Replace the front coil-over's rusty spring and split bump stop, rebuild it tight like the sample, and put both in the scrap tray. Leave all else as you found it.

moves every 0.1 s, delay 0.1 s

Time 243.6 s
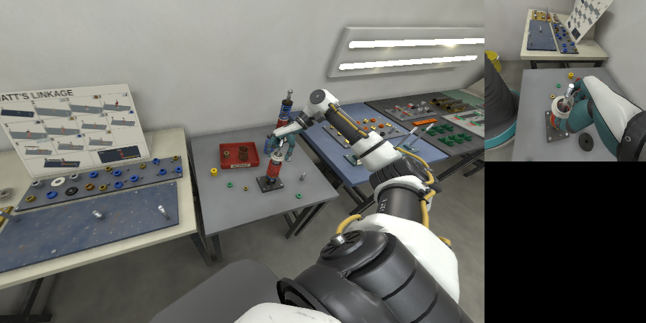C547 R542616359491590458402500522032t515515624i515580626m506545563r490543555l478542551e599579302 E468543

R500498498
hold
hold
hold
R499500498
R499502498
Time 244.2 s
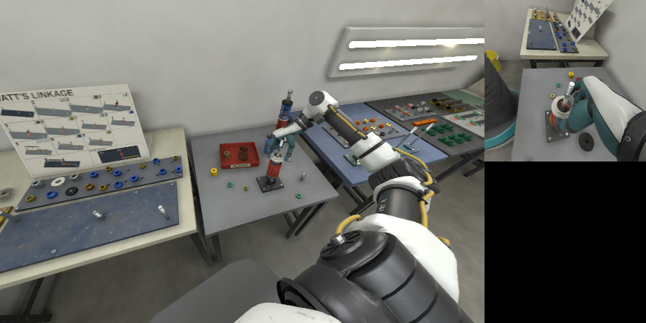C547 R542616359491591459403500522032t515515624i515580626m506545563r490543555l478542551e599579302 E468543

R499504498
R500504499
R500504499
R500504498
R499504498
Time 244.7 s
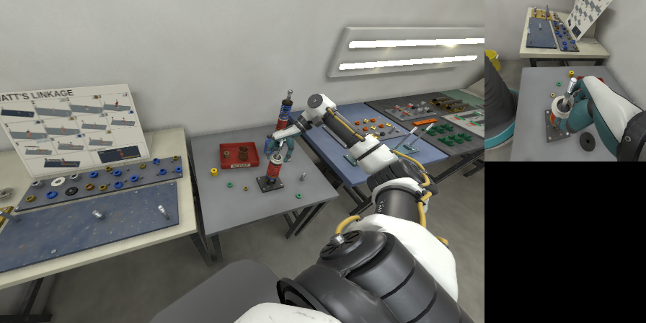C547 R542619359491591459402500522032t515515624i515580626m506545563r490543555l478542551e599580302 E468543

R499504498
R499504499
R500504499
R500504499
R500503499
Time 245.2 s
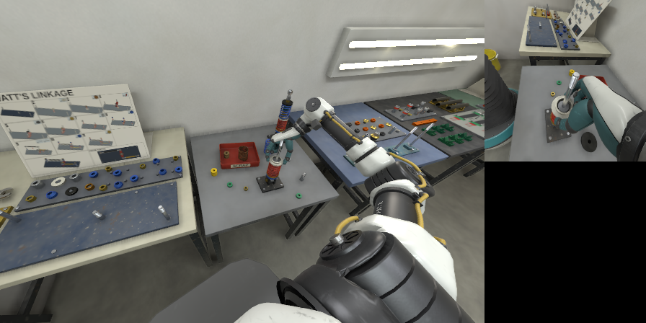C547 R542622359491591459402500522032t515515624i515580626m506545563r490543555l478542551e598582302 E468543

hold
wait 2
Rt501506500i500494500
R499499498500499500500t499500500i500499500
Rt500498500i500502500
R500497499t500496500i500504500
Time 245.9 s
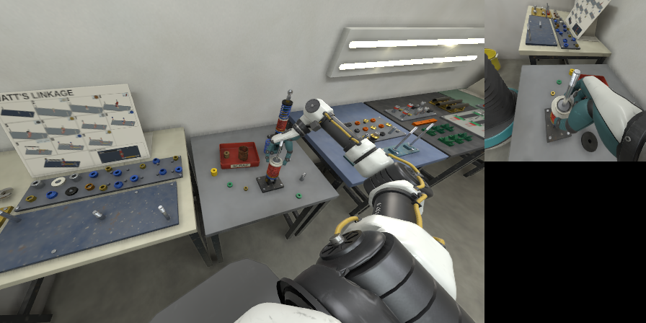C547 R541623359491590458402500521034t515514624i515581626m506545563r490543555l478542551e598583302 E468543

R501491502t500490500i500509500m500499503r500499502l500499501
R500484507m500499506r500496503l501498505
R496476516501500500500t500494500i500504500r500499505l500499504
R489473526m500500506r500499504l501498504
R477482533m500500506r500500507l500499504
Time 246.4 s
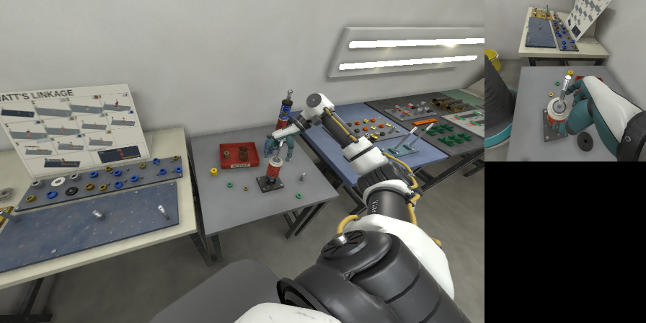C547 R541617364491591459402500521047t515504624i515590626m506544569r490541559l478540554e590587308 E468543

R466494538500499500500r500499505l501499504
R460503538r500500504l500500503
R457505536r500500502
R455507531500499499500l500500501
R452507525
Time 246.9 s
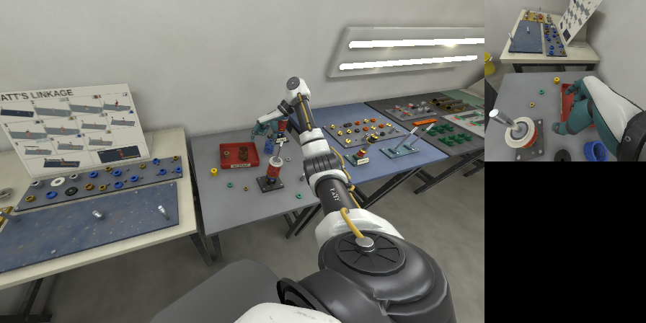C547 R524616383491590458402499521047t515504624i515589626m506544574r490540566l478539559e553589324 E468543

R448508514501498499500
R446509504
R446509493
R447509485501500500500
R450512478501499500500
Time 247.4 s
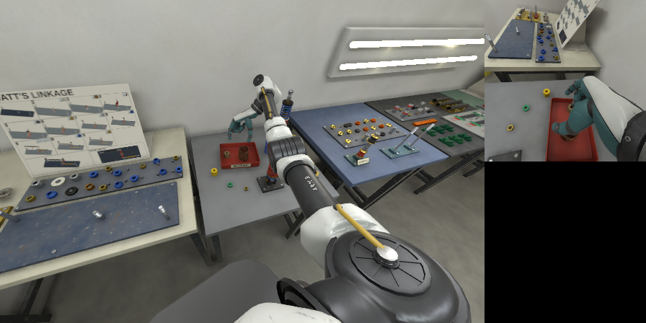C547 R498620387493590458402501519047t515504624i515589626m506544574r490540566l478539559e533587326 E468543

R452517476
R458526478
R465535482
R476541487
R485541491
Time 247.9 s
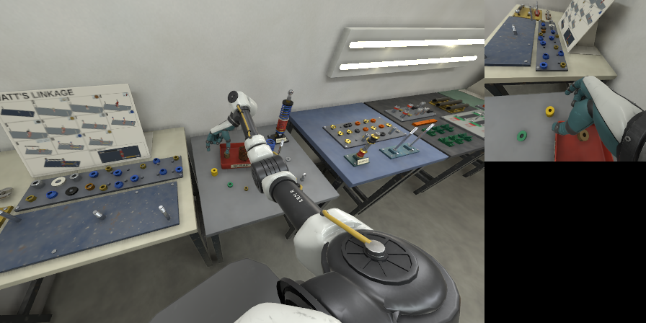C547 R477634377493591458402501518047t515504624i515589626m506544574r490540566l478539559e524599319 E468543

R493533495
R497522497
R500510498
R500503498
hold
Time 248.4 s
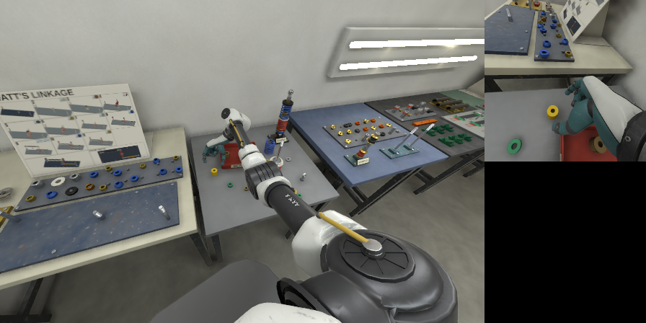C547 R474647376493591458402500518047t515504624i515589626m506544574r490540566l478539559e522601317 E468543

hold
R500498498500499500500
hold
hold
hold
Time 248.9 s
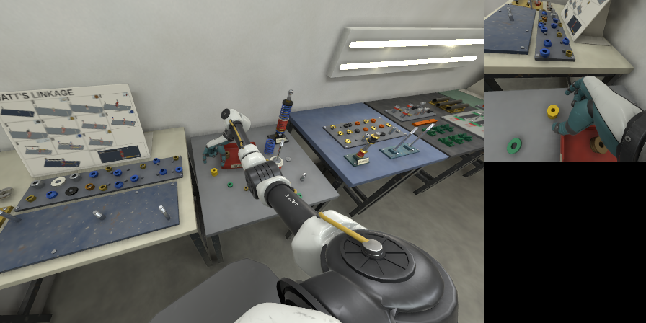C547 R474647376493591458401500517047t515504624i515589626m506544574r490540566l478539559e522600318 E468543

R500502496t500504500i500497500
R500508493
R501515489t500504500
R501518487t500504500i500497500
R501516488t500504500i500497500
R501512491t500504500i500497500
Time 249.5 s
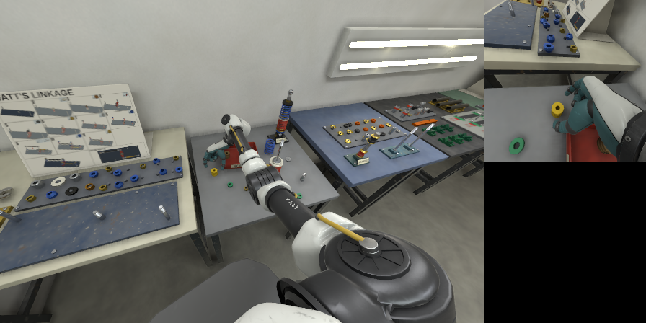C547 R475654372493591458401500517040t515509624i515585626m506544574r490540566l478539559e523606314 E468543

R500506494t500504500i500497500
Ri500496500
Rt500503500
Rt500503500i500496500
Rt500503500i500495500
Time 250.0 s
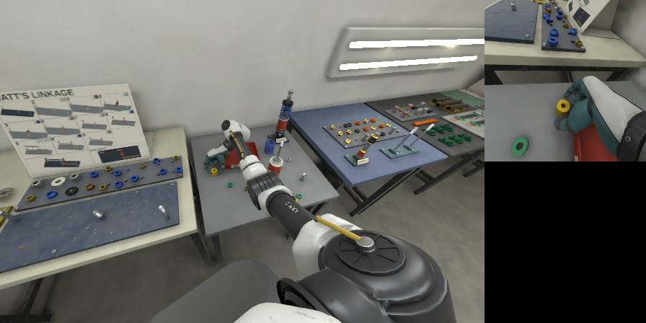C547 R475656371493591458401500517033t515514624i515580626m506544574r490540566l478539559e524607313 E468543

Rt500504500i500495500
Rt500504500i500494500
Rt500504500i500494500
Rt500504500i500494500
Rt500504500i500493500
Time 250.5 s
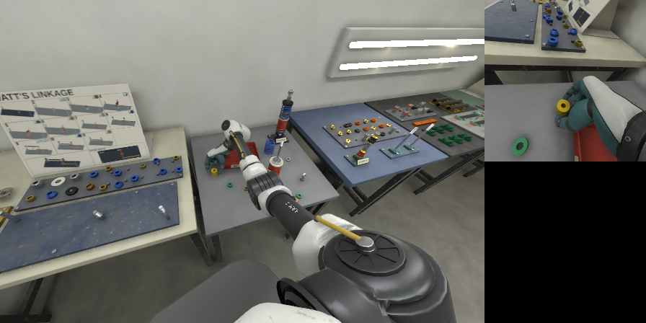C547 R475657371493591458401500517024t515520624i515573626m506544574r490540566l478539559e524607313 E468543

Rt500504500i500493500
Rt500504500i500493500
Rt500505500i500493500
Rt500502500i500497499
Rt500505499i500493498r500500499
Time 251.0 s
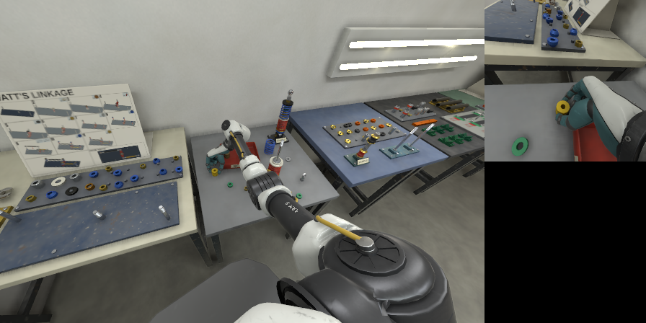C547 R475656371493591458401500517016t515524625i515565626m506544574r490540566l478539559e524607313 E468543

Rt501511497i502488496m500500497r500500497l501500498
Rt501516496i502485495
R500493499m500500497r500500497l501501497
R500485499i502485495m500500497r500500497
R502472498t502515496m500500497r500500497l501500498
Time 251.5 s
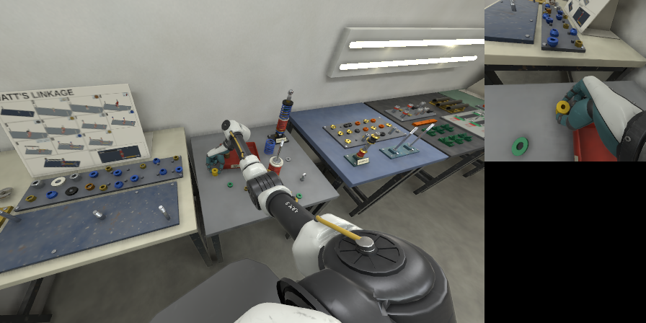C547 R475655371493591458401500517014t514525624i515563625m506544571r490540563l479540557e524607313 E468543

R504459497m500500497r500500497l500500498
R509449497500501500500
R515444497m500500497r500500497l500500498
R521445495500501500500
R528447494m500500497r500501497l500501498
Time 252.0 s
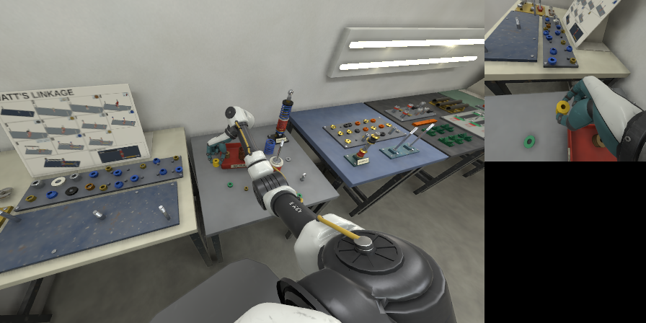C547 R479633370493591459402500518014t515525624i515563625m506544567r490540559l479540554e532607314 E468543

R534453492
R539456492499501500500m500500497l500501498
R543460491
R545461491m500501498r499501499l500501499
R546463491500501500500
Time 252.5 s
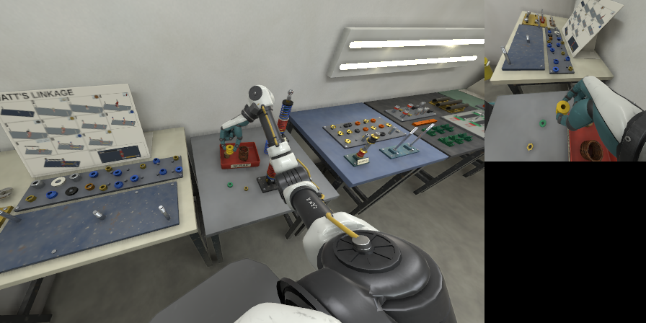C547 R498611367492591459402500519014t515525624i515563625m506544563r490541557l478541551e553602317 E468543

R546463491
R546463491r500502499
R546463491499501501500
R546463490
R545463490500501500500
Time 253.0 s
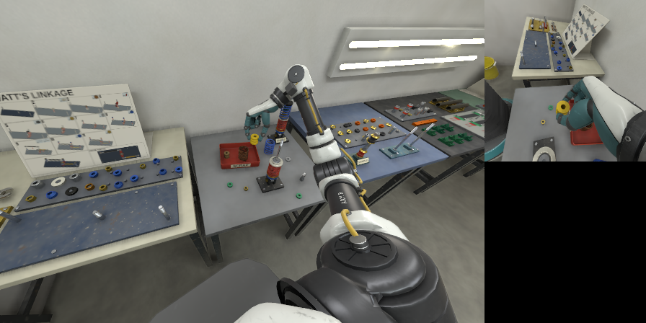C547 R521594363491591459402500521014t515525624i515563625m506545562r490543555l478542551e579587315 E468543

R543469491500501500500
R540479492
R531493493
R517507496
R506512498
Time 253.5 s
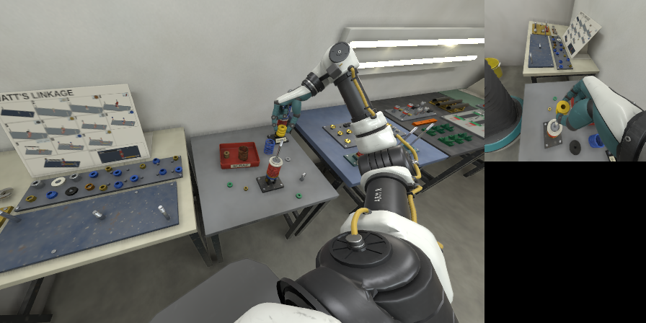C547 R540584360490591459403499522014t515525624i515563625m506545562r490543555l478542551e595573308 E468543

hold
hold
hold
hold
R500500498
R500502498
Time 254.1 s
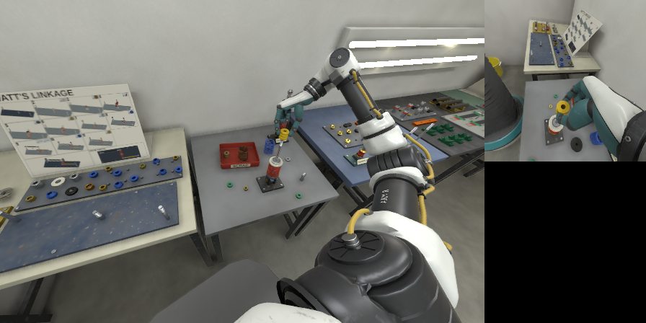C547 R541587360490591459402500522014t515525624i515563625m506545562r490543555l478542551e596573307 E468543

R500503498
R499503498
R499503498
R499503498
R500503499
